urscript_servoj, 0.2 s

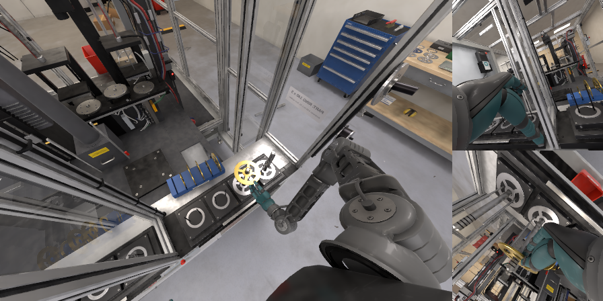R joints 29 61 -116 112 -56 -92 -51, 301 -339 251, 94 -13 33, 31 -16 -94, 0, tips 16 37 125, 21 53 126, 4 52 125, -13 48 121. L joints 12 58 -115 126 -83 -100 131, 174 183 279, 65 -17 -74, -76 -20 -62, 96, tips 15 12 123, 21 -106 124, 4 -106 125, -13 -107 122. Torso joints 638. Base. Camera 210 -48 987, 38 -37 -85, -70 -72 0
servoj([0.5033, 1.0655, -2.0245, 1.9538, -0.9854, -1.5999, -0.8823]) # right
rq_move(255) # right
set_thumb([0.016, 0.037, 0.125]) # right
set_index([0.021, 0.053, 0.126]) # right
set_middle([0.004, 0.052, 0.125]) # right
set_ring([-0.013, 0.048, 0.121]) # right
servoj([0.2059, 1.0053, -2.0143, 2.1910, -1.4412, -1.7519, 2.2788]) # left
rq_move(0) # left
set_thumb([0.015, 0.012, 0.123]) # left
set_index([0.021, -0.106, 0.124]) # left
set_middle([0.004, -0.106, 0.125]) # left
set_ring([-0.013, -0.107, 0.122]) # left
set_torso([0.638])
set_base([0.000, 0.000, 0.0000])

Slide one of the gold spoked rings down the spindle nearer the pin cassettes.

servoj([0.4598, 0.9675, -2.0230, 1.7670, -0.9924, -1.5663, -0.7945]) # right
set_thumb([0.016, 0.070, 0.109]) # right
set_index([0.019, 0.031, 0.115]) # right
set_middle([0.005, 0.046, 0.122]) # right
set_ring([-0.012, 0.046, 0.120]) # right
servoj([0.2065, 1.0065, -2.0143, 2.1926, -1.4416, -1.7512, 2.2786]) # left
